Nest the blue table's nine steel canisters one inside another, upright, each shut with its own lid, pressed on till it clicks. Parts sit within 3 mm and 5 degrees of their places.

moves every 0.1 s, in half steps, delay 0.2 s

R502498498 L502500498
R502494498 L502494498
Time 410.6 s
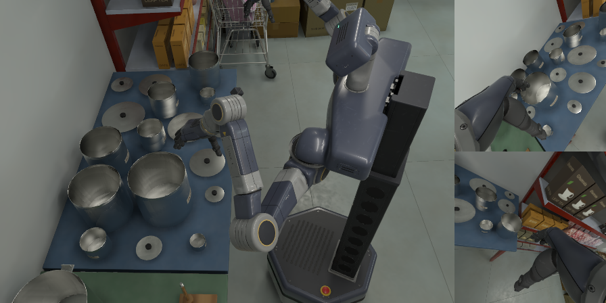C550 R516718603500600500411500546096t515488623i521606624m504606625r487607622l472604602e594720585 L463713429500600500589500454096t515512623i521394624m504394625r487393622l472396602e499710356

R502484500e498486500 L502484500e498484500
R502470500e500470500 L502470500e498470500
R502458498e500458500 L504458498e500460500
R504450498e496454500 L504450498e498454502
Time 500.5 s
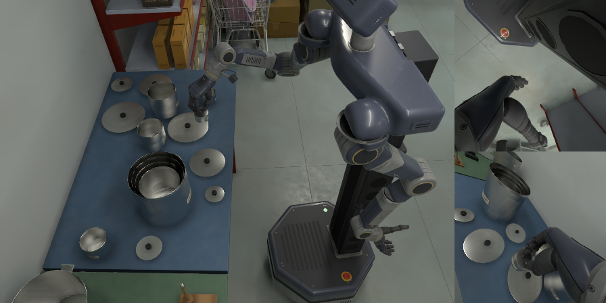C550 R454763527491599494416489448009t515533625i524555625m506560624r490543556l478542551e547748563 L641852422598519511519402502096t515521618i521385619m504385620r487384617l472387596e623744416

R501526603e525496509
R501526603500502500500e517492510
R502526600500504500500e512488513
R502526600502504500500t501510497i499495499e506486515
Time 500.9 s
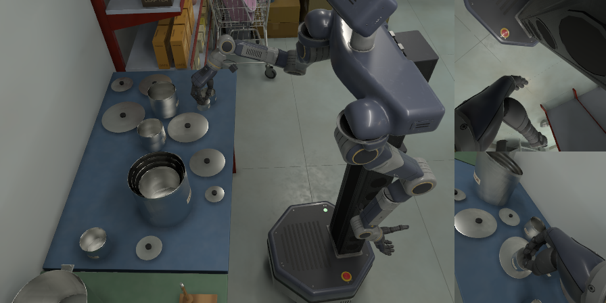C550 R455769547491599494415489449009t515533625i524555625m506560624r490543556l478542551e553747565 L641852422598519511519402502096t515521618i521385619m504385620r487384617l472387596e623744416

R500526599t501512496i498495498m500495498e500484516
R501522587502502500500t501510497e496484515
R501518570500504500500t501511497e494486513
R500512552t501510497
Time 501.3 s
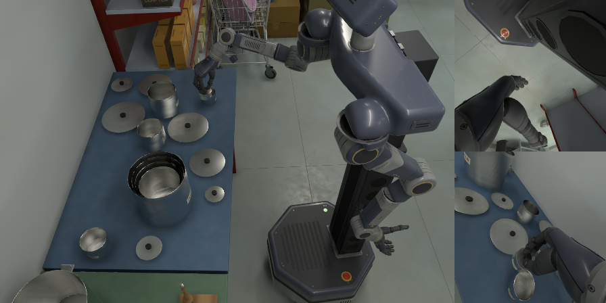C550 R455775570491599495413490451009t515534624i524555626m506560625r490543556l478542551e553744569 L641852422598519511519402502096t515521618i521385619m504385620r487384617l472387596e623744416

R502508534t500508498i499496499m500496499
R502502516
hold
hold
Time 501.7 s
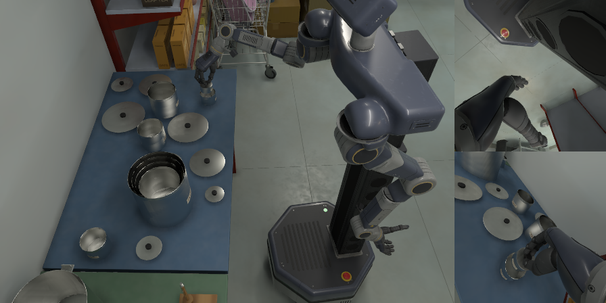C550 R456778580491599494413490452009t515534624i524556626m506561625r490543556l478542551e551742570 L641852422598519511519402502096t515521618i521385619m504385620r487384617l472387596e623744416

hold
hold
hold
R499500494
hold
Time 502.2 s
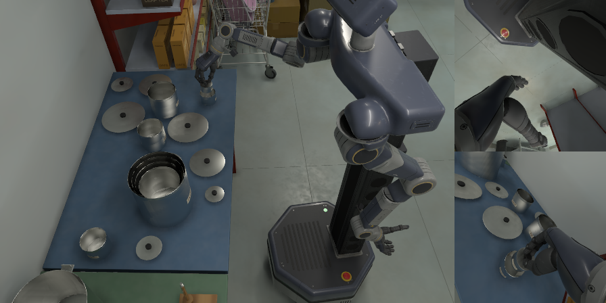C550 R456778581491599495413490452009t515534625i524556626m506561625r490543556l478542551e551742571 L641852422598519511519402502096t515521618i521385619m504385620r487384617l472387596e623744416

R501498496
hold
hold
R504502498
R504506498
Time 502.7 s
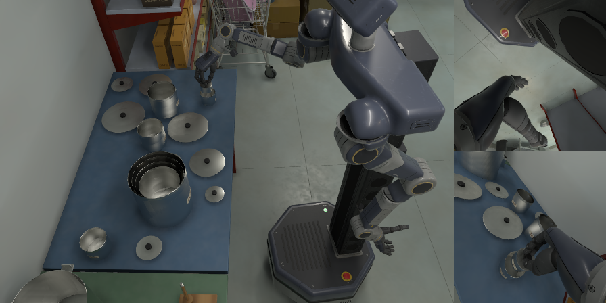C550 R456778580491599495413490452009t515534625i524556626m506561625r490543556l478542551e551742570 L641852422598519511519402502096t515521618i521385619m504385620r487384617l472387596e623744416

R504514498
R502522498
R502536498
R502546498
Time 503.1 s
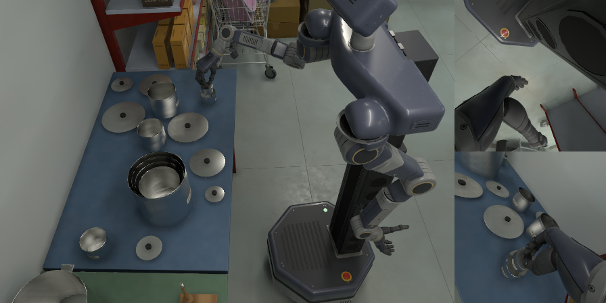C550 R456782580491599495413490452009t515534625i524556626m506561625r490543556l478542551e552743569 L641852422598519511519402502096t515521618i521385619m504385620r487384617l472387596e623744416

R500544498
R500534498
R502524498
R502516498
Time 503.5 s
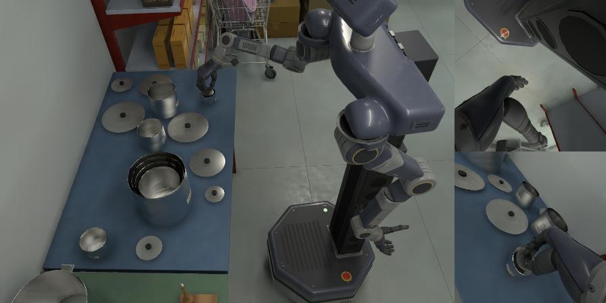C550 R456791580491599495413490452009t515534625i524556626m506561625r490543556l478542551e551746566 L641852422598519511519402502096t515521618i521385619m504385620r487384617l472387596e623744416

R502510498
R502506500
hold
R500500498
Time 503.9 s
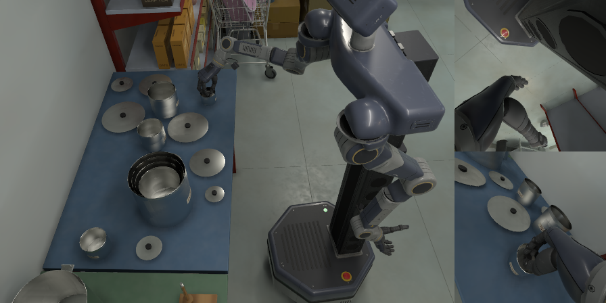C550 R456794580491599495413490452009t515534625i524556626m506561625r490543556l478542551e551747565 L641852422598519511519402502096t515521618i521385619m504385620r487384617l472387596e623744416

hold
Rm500495498
Rt501506498i500497499m500496498
R502500498t500502500i500499500m500499500
R502502498t500499500i500501500m500501500
Rt500498500i499502500m500502500
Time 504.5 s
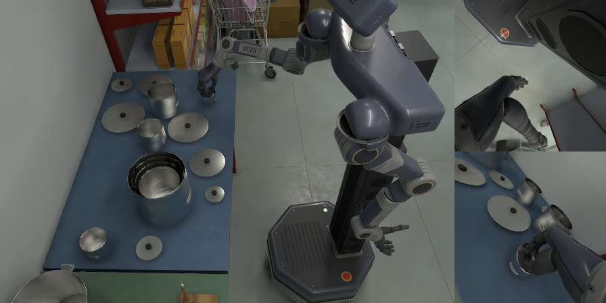C550 R456795580491599495413490452009t515534624i524556626m506561625r490543556l478542551e551747565 L641852422598519511519402502096t515521618i521385619m504385620r487384617l472387596e623744416

Rt500496500i500504500m500504500
R500500498t500495500i500505500m500504500
R500496498t500495500i500508499m500504500r500499502l501498502e503496506
R502490500t500495500i500505499m501500500r500498506l500499502e505494507
